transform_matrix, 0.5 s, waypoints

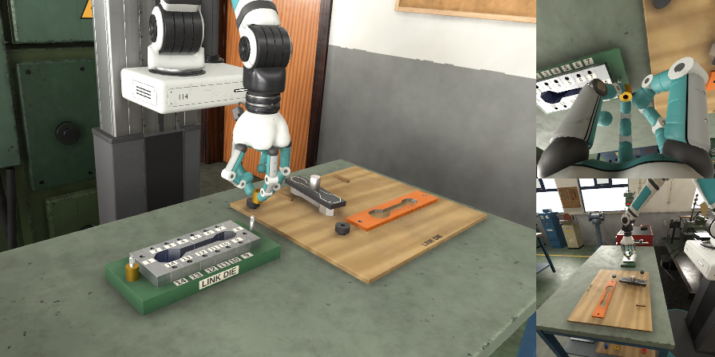R 544 -134 113, 0 1 -100, 93 36 0, 14, tips 0 -15 147, 26 -8 108, 9 12 147, -9 12 147, -25 -9 108. Base. Camera 1150 -684 457, -68 64 -36, 67 74 6
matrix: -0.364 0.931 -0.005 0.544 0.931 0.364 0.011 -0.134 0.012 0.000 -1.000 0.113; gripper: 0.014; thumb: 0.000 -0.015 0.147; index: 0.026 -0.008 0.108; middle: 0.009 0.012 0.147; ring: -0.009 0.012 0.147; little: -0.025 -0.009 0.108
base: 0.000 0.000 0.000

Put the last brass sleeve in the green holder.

matrix: -0.343 0.939 -0.001 0.547 0.939 0.343 0.001 -0.147 0.001 -0.001 -1.000 0.098; gripper: 0.000; thumb: 0.000 -0.005 0.141; index: 0.026 -0.008 0.109; middle: 0.002 0.005 0.142; ring: -0.003 0.004 0.142
